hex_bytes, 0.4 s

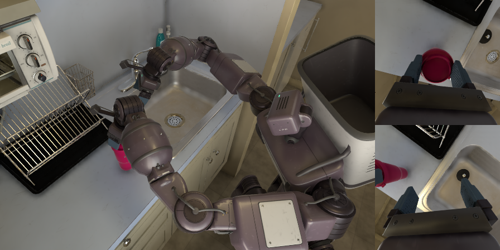R -152 648 783, -46 88 -9, -17 1 99, 94. L -196 681 588, -30 94 15, 41 -1 91, 63. Camera 1764, 4 72 70, 100 -6 0

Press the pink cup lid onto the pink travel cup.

8008008008008008000008038007FA8008008005D7
